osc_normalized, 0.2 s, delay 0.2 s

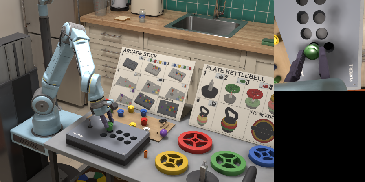R 534 -112 98, 37 1 -93, 4 -100 0, 33. Camera 1314 -1195 912, -45 77 -44, 86 51 1

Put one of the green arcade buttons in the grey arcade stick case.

[0.000, 0.002, -0.075, 0.000, 0.000, 0.000, 0.33]
